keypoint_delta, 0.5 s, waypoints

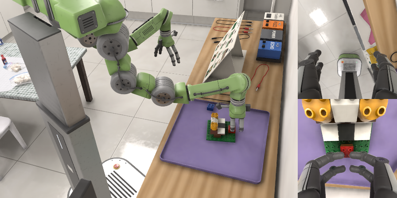R 309 1028 1001, 5 100 -1, 19 0 98, 10, tips 19 -14 131, 18 13 131, -18 12 130, -18 -12 131. L 20 961 1521, 0 100 0, 68 0 -74, 126, tips 18 74 147, 18 -74 147, -18 -74 147, -18 74 147. Base. Camera 1068, -6 64 77, 100 9 0

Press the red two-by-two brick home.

R500515500500499504499499495t500501500i500499500m500500500r500500500 L500500500500500500500500500 B500500500
